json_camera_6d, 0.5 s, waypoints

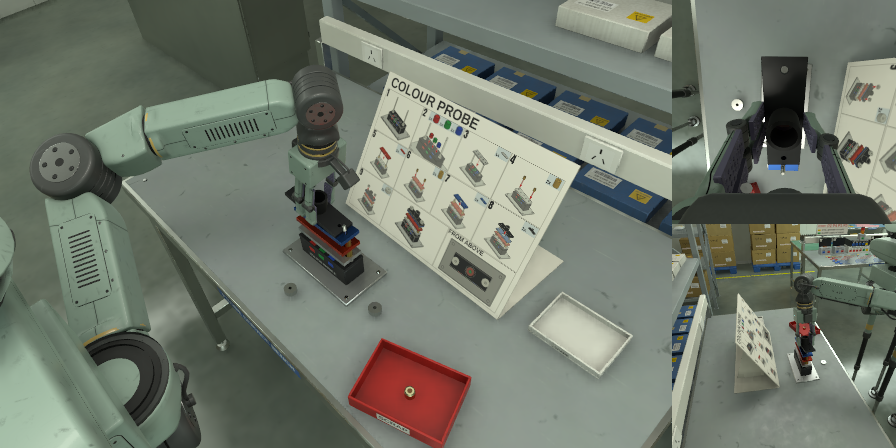R -33 -38 958, -2 58 81, 72 -56 42, 43. Base. Camera 820, -11 -69 -72
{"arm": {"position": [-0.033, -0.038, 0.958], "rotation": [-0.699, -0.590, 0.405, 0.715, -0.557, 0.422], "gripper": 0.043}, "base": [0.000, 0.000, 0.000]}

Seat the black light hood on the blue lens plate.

{"arm": {"position": [-0.037, -0.048, 0.955], "rotation": [-0.678, -0.540, 0.499, 0.733, -0.547, 0.405], "gripper": 0.038}, "base": [0.000, 0.000, 0.000]}
